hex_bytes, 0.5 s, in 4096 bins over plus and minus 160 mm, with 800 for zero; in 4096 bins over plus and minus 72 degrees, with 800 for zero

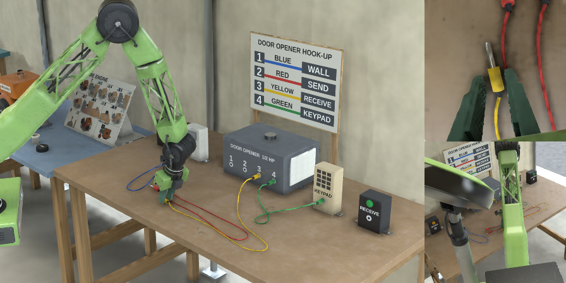R -186 1073 2100, -25 93 28, 74 0 67, 24. Base. Camera 1880, -1 38 93, 100 2 0

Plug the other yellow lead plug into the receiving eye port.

7F680082C800800800FFD800800800
